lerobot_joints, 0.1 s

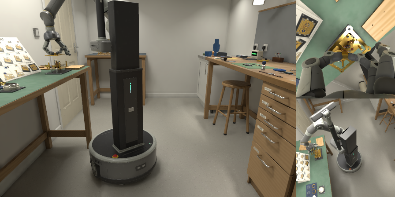R joints -83 25 -23 115 -2 51 125, 284 411 1018, 1 -5 -100, 7 -100 5, 12, tips 0 -20 157, 30 95 176, 0 15 159, -30 97 176. Torso joints 841. Base. Camera -1385 684 1130, 79 -54 -30, -57 -82 0
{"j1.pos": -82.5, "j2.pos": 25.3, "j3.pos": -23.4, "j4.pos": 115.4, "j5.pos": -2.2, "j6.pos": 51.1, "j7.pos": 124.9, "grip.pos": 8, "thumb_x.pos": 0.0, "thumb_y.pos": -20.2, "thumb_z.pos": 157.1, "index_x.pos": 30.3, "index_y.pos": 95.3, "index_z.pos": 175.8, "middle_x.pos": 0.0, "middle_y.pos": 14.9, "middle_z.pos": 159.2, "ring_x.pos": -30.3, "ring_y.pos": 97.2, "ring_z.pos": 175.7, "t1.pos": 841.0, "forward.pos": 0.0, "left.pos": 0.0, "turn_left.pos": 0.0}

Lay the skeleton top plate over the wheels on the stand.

{"j1.pos": -84.8, "j2.pos": 23.8, "j3.pos": -23.0, "j4.pos": 118.4, "j5.pos": -1.8, "j6.pos": 49.6, "j7.pos": 127.3, "grip.pos": 0, "thumb_x.pos": 0.0, "thumb_y.pos": -9.8, "thumb_z.pos": 152.0, "index_x.pos": 30.3, "index_y.pos": 95.4, "index_z.pos": 175.7, "middle_x.pos": 0.0, "middle_y.pos": -2.2, "middle_z.pos": 149.9, "ring_x.pos": -30.3, "ring_y.pos": 96.8, "ring_z.pos": 175.9, "t1.pos": 841.1, "forward.pos": 0.0, "left.pos": 0.0, "turn_left.pos": 0.0}
